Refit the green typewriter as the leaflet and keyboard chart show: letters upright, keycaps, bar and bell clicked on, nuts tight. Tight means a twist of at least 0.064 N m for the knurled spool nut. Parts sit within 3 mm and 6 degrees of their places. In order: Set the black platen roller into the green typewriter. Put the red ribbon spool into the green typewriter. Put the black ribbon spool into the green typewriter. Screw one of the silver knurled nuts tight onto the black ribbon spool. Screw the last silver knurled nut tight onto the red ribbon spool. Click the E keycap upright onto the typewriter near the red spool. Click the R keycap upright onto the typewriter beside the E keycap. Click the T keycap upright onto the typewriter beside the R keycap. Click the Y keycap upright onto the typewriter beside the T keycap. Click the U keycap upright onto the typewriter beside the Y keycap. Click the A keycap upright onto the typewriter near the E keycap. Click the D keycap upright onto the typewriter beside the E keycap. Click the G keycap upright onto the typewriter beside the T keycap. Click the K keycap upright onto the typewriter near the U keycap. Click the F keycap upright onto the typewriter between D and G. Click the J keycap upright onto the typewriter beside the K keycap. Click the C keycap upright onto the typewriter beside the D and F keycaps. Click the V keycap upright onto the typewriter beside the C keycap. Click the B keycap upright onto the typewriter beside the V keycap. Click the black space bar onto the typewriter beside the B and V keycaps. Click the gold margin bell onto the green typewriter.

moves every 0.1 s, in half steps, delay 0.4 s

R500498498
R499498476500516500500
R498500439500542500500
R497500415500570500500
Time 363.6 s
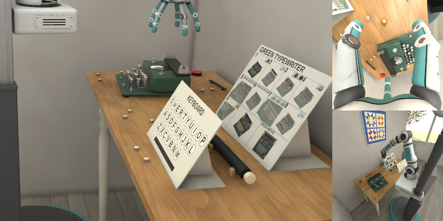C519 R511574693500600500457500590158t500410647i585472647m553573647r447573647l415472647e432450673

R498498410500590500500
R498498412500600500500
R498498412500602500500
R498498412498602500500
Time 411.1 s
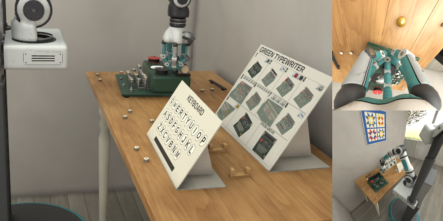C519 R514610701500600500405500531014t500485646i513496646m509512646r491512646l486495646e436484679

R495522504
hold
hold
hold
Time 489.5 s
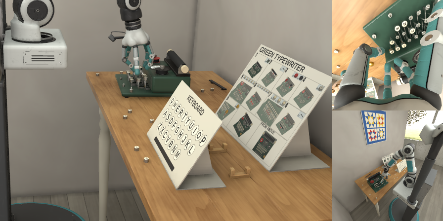C519 R483616705521598505593478528035t500475647i612464630m515521647r485521647l388464630e413475676

R512510369493488505500
R512510369493490505500
R512512369494490507500
R512512369496488506500
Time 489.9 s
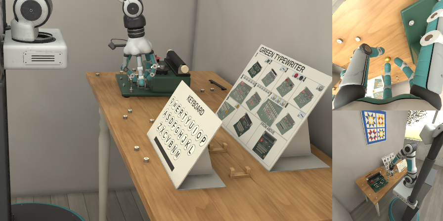C519 R486619678517598505591483537035t500475647i612464630m515521647r485521647l388464630e415475669

R512512369496488506500
R512512369494488507500
R512512369494488507500
R513510371495488504500
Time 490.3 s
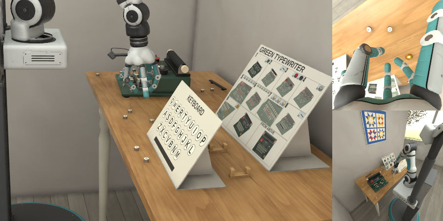C519 R489621650512599504588487545035t500475647i612464630m515521647r485521647l388464630e421477661

R513510371495488504500
R512512369496488506500
R513512371496490506500
R513514371496490506500
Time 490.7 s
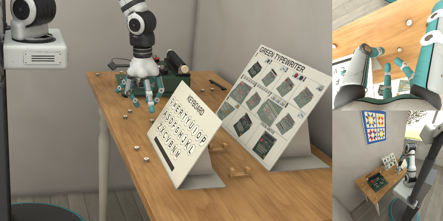C519 R491624622508600503584492553035t500475647i612464630m515521647r485521647l388464630e429482649

R512518373496490506500
R510524381497492503500
R509530394497494503500
R507534419
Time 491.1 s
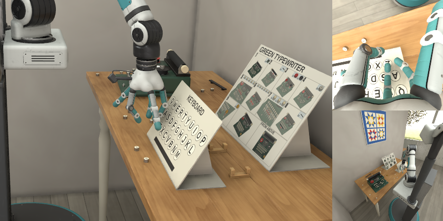C519 R494626594504600502579496561035t500475647i612464630m515521647r485521647l388464630e435490635

R505538450
R501530476
R499514492
hold
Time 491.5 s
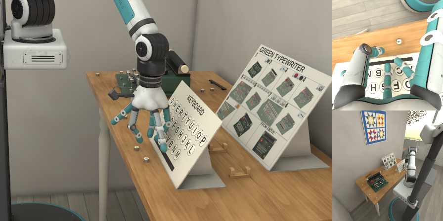C519 R496631568500600501575499566035t500475647i612464630m515521647r485521647l388464630e441502621

hold
hold
hold
hold
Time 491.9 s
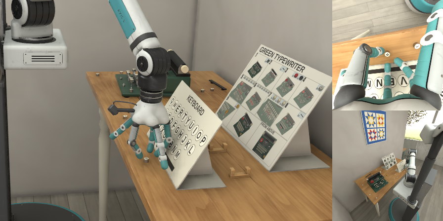C519 R497638560500600501575500566035t500475647i612464630m515521647r485521647l388464630e443508616

R500496504
hold
hold
hold
R496502500500494500500
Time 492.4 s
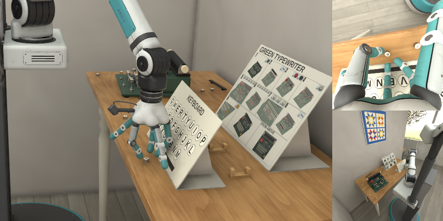C519 R497638561500600500575500566035t500475647i612464630m515521647r485521647l388464630e443508616

R493508499500490500500
R495514498
R496516500
R498514501
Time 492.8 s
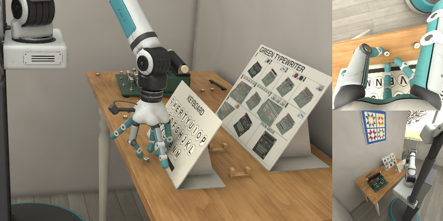C519 R497638561500600500575500566035t500475647i612464630m515521647r485521647l388464630e443508616

R499508503
R499502503
hold
hold
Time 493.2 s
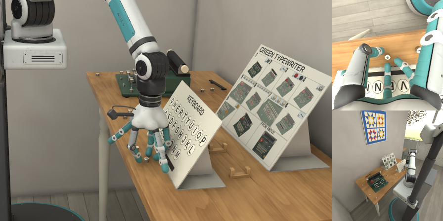C519 R496641560500600500572500569035t500475647i612464630m515521647r485521647l388464630e443510615

Rt500503500m498497500r502498500
Rt500507500m496495500r504495500
Rt500510500m494492500r506492500
Rt500511500m493491500r507491500
Rt500502499m499498499r501498499
Rt500505498i498501502m497496498r503496498l502501502
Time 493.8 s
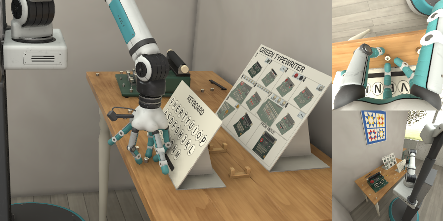C519 R496642560500600500572500569032t500476647i612464630m514520647r486520646l388464630e444510615

Rt500505498i496501504m497496498r502497498l504501504
Ri495502505l505502505
Ri495501504r502497499l505502504
Rt500503498i496501503l504501503
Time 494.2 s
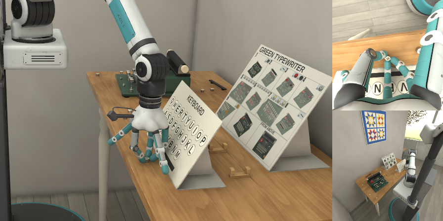C519 R496642561500600500572500569014t500485646i612464630m509513646r491513646l388464630e444510615

hold
R498486505
R497460512
R496440536499500498500
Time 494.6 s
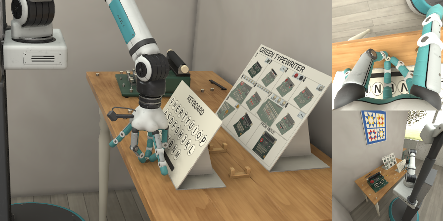C519 R496642560500600500572500569012t500487646i605466636m508512646r491512646l395466636e444510615

R493436575501504497500
R489444607501508497500
R489458622500510496500
R487472629502512495500
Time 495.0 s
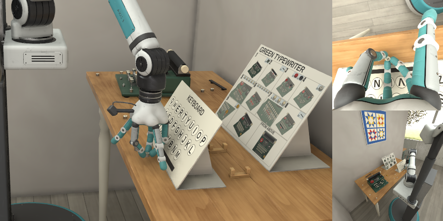C519 R496636562500600500572500569012t500487646i601467639m508511646r491511646l399467639e443508616

R487480629504512494500
R488486631504512494500
R488488631504512494500
R486488632504514494500
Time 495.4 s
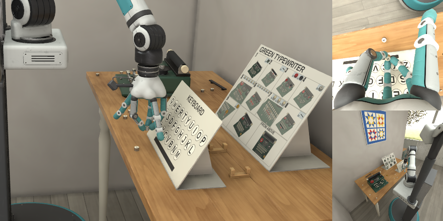C519 R494626585503600500576498565012t500487646i601467639m508511646r491511646l399467639e437493630

R486488632504514494500
R488490631505514496500
R490490630505512496500
R490488630504512494500
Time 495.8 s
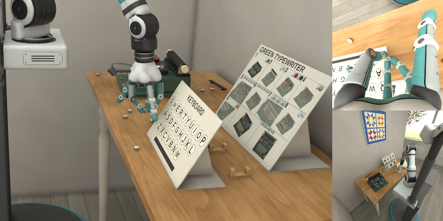C519 R492623614508600501582493557012t500487646i601467639m508511646r491511646l399467639e431484644

R488488631504514494500
R487488629506514493500
R490490630506512493500
R490488630507512495500
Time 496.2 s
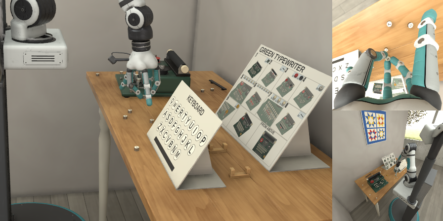C519 R490621642511599502587489548012t500487646i601467639m508511646r491511646l399467639e424478657

R490488630507512495500
R488488631507512495500
R488490631507512495500
R490490630507514495500
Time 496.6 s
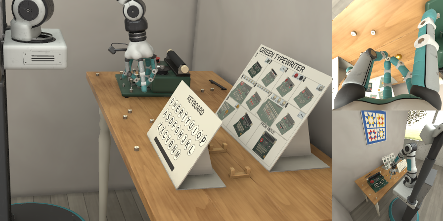C519 R487619671516599502591484539012t500487646i601467639m508511646r491511646l399467639e417476666

R491490632507514495500
R491492632507512495500
R491496632507510495500
R491504623505508496500t500503499i503499498r503498499l497499498
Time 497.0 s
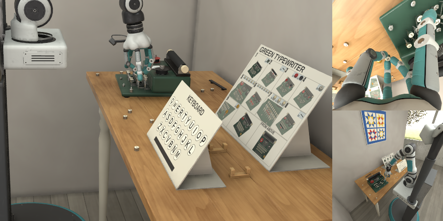C519 R485617699521598503593479529012t500487646i601467639m508511646r491511646l399467639e413475673

R491514612
R495526585504502498500
R497536549
R498532520
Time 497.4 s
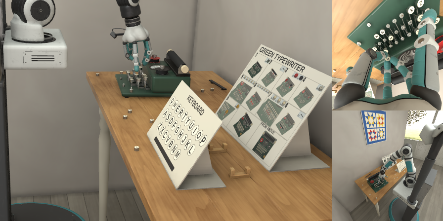C519 R483616727525597504595475520012t500487646i601467639m508511646r491511646l399467639e415477683

R500516504
hold
hold
hold
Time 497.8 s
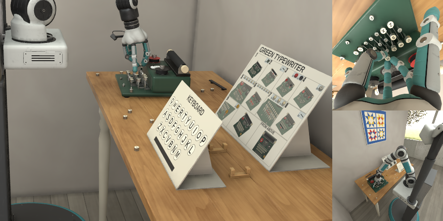C519 R481622743526597504595474518012t500487646i604466637m508511646r492512647l396466637e420481694

hold
hold
R500498496
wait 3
R498502496500502500500
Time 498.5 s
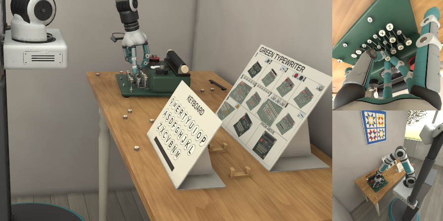C519 R481623743526596505595474518012t500487646i604466637m508511646r492512647l396466637e421482695

R498506496
R499506498
R497506499
R497506499
R499506498
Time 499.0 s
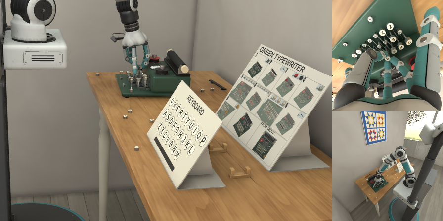C519 R482624743526597505595474517012t500487646i604466637m508511646r492512647l396466637e422482695

hold
hold
R501502497501502502500m498499499r501498499
Rt500501500m499500500r500499500
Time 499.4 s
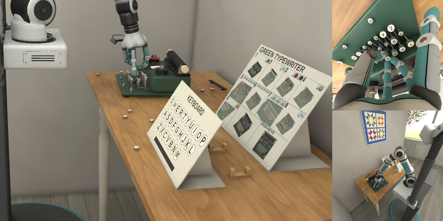C519 R481625743526597505595474517011t500487646i604466637m508511646r492511646l396466637e423483696

Rt500499500m500501500r500501500
Rr500501500
R499502498500498500500t500499499m501502500r499502500
hold
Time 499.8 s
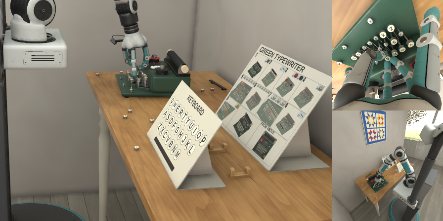C519 R481625743526596505595474517011t500487647i604466637m508510646r492511646l396466637e423483697

Rt500497500m503504501r498504501
Rt500498500m503505501r497505501
Rm504506501r497506501
hold
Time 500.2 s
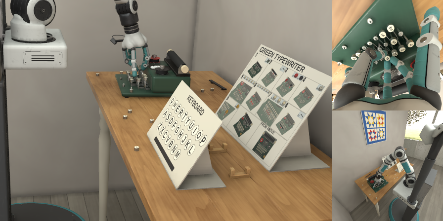C519 R481626743526596505595474517012t500484647i604466637m508510646r492511646l396466637e423483697

Rt500501500i502499498m503506503r497506502l498499498
R501486497t500504500i509497492m500501503r500500502l491497492
R498466496t500505500r501500502
R498466490498498501500t500505500m497498501r502498501
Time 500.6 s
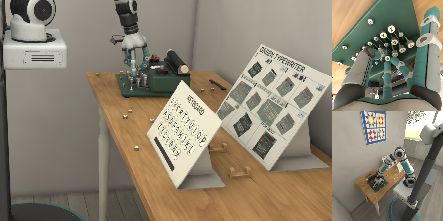C519 R481626743526596505595474517016t500482647i604466637m509511645r491512645l396466637e423483697

R495486478t500505500m496495500r503496500
R498500479t500503500m496495499r503496500
R500502489t500502499m498498499r501498499
Rt500505497i499501501m497496497r503496497l502501502
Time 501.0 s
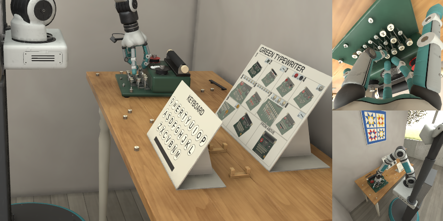C519 R481623743526596505595474517016t500485647i609465633m511514647r490513647l391464633e421482695

Rt500501500i502500498m499499500r502498500l499500499
Rt500499501l499500499
R491500504
R479506513
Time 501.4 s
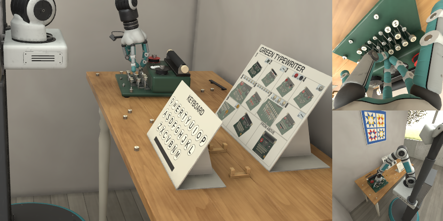C519 R481621740525597505595474518007t500490647i611464630m507509647r493510647l388463630e420481693

R481510512l498499498
R493510505
R502508499
R504504498l499500499
